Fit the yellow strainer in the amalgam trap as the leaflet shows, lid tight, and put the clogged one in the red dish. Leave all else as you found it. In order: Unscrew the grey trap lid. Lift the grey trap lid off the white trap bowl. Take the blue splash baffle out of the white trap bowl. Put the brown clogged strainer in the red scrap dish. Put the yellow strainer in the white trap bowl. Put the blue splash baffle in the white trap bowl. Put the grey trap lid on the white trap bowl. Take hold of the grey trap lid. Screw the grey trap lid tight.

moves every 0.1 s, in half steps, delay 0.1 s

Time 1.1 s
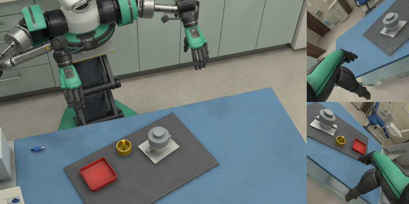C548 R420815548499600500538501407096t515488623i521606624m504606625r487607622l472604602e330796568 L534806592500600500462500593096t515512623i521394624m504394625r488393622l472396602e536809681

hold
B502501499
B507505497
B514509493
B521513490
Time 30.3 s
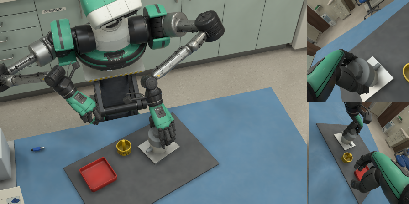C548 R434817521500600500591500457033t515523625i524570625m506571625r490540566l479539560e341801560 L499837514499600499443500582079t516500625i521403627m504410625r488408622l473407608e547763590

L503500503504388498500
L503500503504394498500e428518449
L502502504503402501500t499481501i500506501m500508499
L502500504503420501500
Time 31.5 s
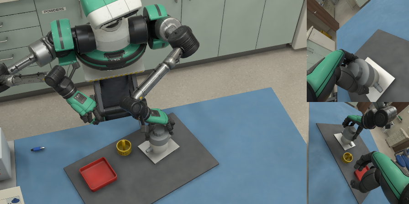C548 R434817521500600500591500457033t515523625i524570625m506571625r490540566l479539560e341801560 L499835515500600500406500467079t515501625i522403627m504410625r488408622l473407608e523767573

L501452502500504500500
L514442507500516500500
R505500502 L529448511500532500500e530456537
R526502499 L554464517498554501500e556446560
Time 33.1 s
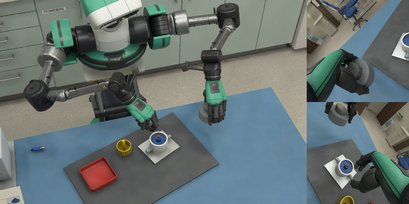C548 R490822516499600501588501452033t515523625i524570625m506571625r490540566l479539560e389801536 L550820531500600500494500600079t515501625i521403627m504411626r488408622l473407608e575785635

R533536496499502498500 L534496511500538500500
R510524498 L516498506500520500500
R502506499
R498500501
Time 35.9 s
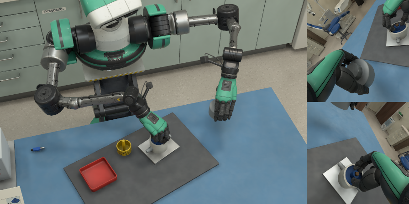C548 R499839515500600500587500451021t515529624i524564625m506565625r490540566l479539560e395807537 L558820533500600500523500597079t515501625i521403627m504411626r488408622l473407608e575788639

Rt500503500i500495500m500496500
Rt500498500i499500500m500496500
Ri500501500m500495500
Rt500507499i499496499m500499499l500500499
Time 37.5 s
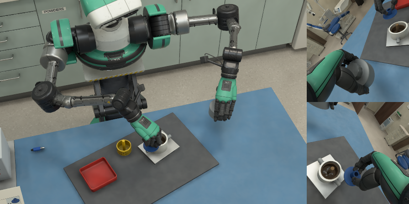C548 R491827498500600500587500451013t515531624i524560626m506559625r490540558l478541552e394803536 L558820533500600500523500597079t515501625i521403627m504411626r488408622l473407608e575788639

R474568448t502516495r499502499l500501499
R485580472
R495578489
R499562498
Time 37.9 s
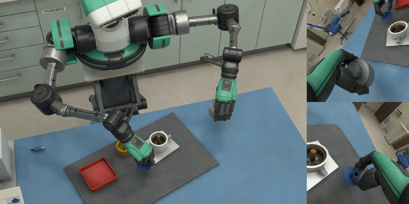C548 R485840486500600501587500451013t515532624i524560626m506559625r490542556l478542551e392808537 L558820533500600500523500597079t515501625i521403627m504411626r488408622l473407608e575789639

R500544500
R498524501
R499510503
hold
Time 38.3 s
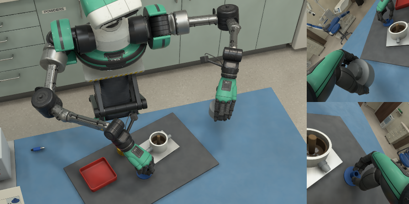C548 R485850485500600500587500451013t515532624i524560626m506559625r490543556l478542551e391813538 L558820533500600500523500597079t515501625i521403627m504411626r488408622l473407608e575789639

hold
Rt501508498i499495499m500497499
Rt500501500i500500501m500499500
Rt500499500i500501500m500501500
Rt500498500i500501499m500502500
Rt500498500i500502499m500502500
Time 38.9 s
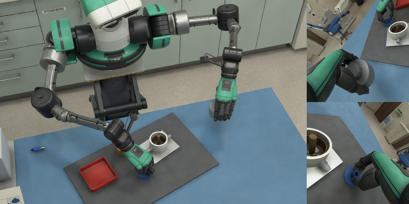C548 R485850485500600500587500451016t515530624i524562626m506560625r490543556l478542551e391813538 L558820533500600500523500597079t515501625i521403627m504411626r488408622l473407608e575789639

Rt500497500i500503500m500503500
R500498500t500495500i500507500m500507500r500500503l500498503
Rt500497500i500505500m500506500r500499504l500499503
Rr500498507l501498505
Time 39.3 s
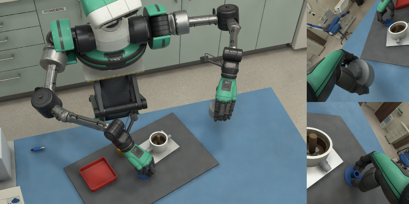C548 R485851486500600500587500451026t515526624i524567626m506566625r490542558l478541552e391813538 L558820533500600500523500597079t515501625i521403627m504411626r488408622l473407608e575789639

Rl501500503
R500486500r500501503l500500503
R500464500r500500502l500500502
R501438502r500500502
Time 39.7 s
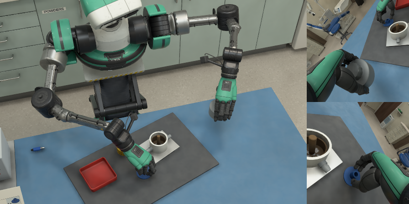C548 R485849485500600500587500451028t515526624i524569626m506568625r490541564l478540557e391813538 L558820533500600500523500597079t515501625i521403627m504411626r488408622l473407608e575789639

R500416504l500500501e506458493
R506410519r500499501l500500501e506454493
R518416540e506460495
R530440561
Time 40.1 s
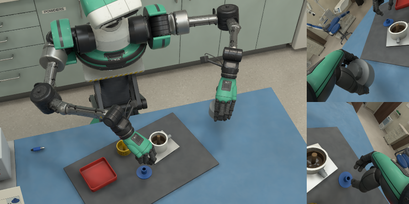C548 R486832488500600500587500451028t515526624i524569626m506568625r490540566l478540558e392805536 L558820533500600500523500597079t515501625i521403627m504411626r488408622l473407608e575788639

R538468579l501499501
R542490588
R541498589
R534504575
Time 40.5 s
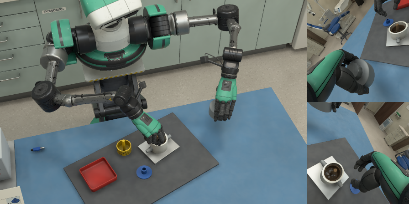C548 R495826505500600500587500451028t515526624i524569626m506568625r490540566l479539559e394802536 L558820533500600500523500597079t515501625i521403627m504411626r488408622l473407608e575789638

R524510553
R514510531
R506506513
hold
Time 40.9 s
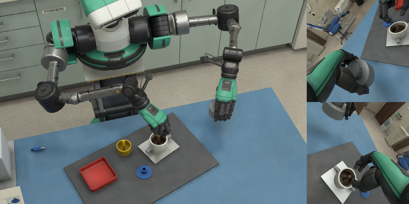C548 R499827515500600500587500451028t515526624i524569626m506568625r490540566l479539559e396803536 L558820533500600500523500597079t515501625i521403627m504411626r488408622l473407608e575789638

hold
hold
R500514500i500499500
R500530500t501505499i499497499m500498500
R500536500t500502500i500497500m500499500
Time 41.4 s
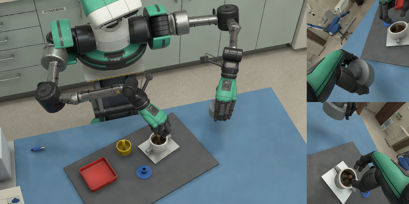C548 R499829515500600500587500451028t515526624i524568626m506568625r490540566l479539559e396803536 L558820533500600500523500597079t515501625i521403627m504411626r488408622l473407608e575789638

R497534499t500503500i500498500e492510501
R498530501t500508498i500496499m500497499r500501498l500500498
R500524500t500501500i500499500m500499500r500501500l501500500
R501516502t500504499i499497499m500497499r500500499l500500499
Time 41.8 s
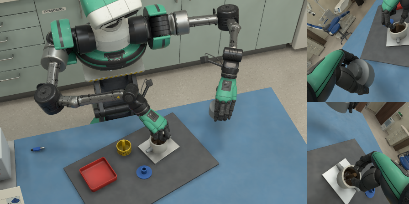C548 R499836515500600500587500451020t515531624i524565625m506567625r490540565l479539559e395806536 L558820533500600500523500597079t515501625i521403627m504411626r488408622l473407608e575789639

Rt500496501i500502501m500500501r500500501l500500501
hold
Rt500496501r500500501
Rt500501501i500497500m500498500
Rt500504501i500494500m500495500
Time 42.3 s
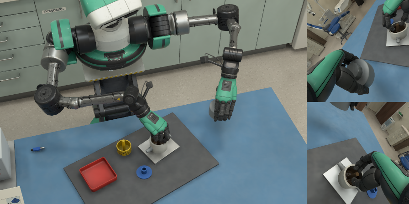C548 R499838515500600500587500451021t515529624i524565626m506566625r490540566l479539559e395807537 L558820533500600500523500597079t515501625i521403627m504411626r488408622l473407608e575789639

Rt500505500i500494500m500495500
Rt500506500i500494500m500495500
Rt500506500i500494500m500495500
Rt500505500i500494500m500495500
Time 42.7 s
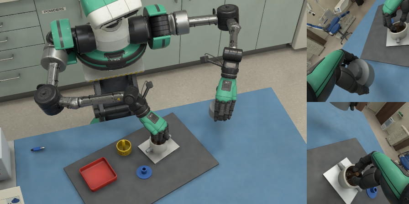C548 R499838515500600500587500451010t515534625i524559626m506560625r490540566l479539559e395807537 L558820533500600500523500597079t515501625i521403627m504411626r488408622l473407608e575789639

Rt500502500i500493500m500495500
Rt500504498i499497499m500498499
Rt501510497i499497498m500497498r500500498l500500499
Rt501515495i499496497m500496497r500500497l501500497
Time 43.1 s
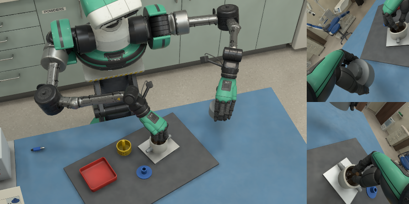C548 R499838515500600500587500451004t515535625i524553626m506556626r490540566l479539559e395807537 L558820533500600500523500597079t515501625i521403627m504411626r488408622l473407608e575789639

R498496501r500500497
R498478501t501512496i498494498m499494497r500500497l501501497
R500456500t501511496r500500497
R500444500r500500497l500500498
